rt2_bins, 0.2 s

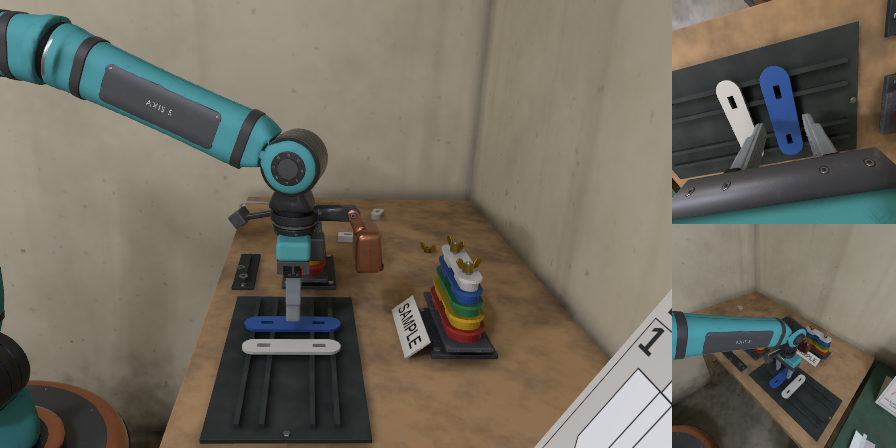R 645 8 52, 0 0 -100, -21 98 0, 52. Camera 830 -779 465, -15 93 -33, 99 17 3

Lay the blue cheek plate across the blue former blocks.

0 128 128 128 128 128 128 136
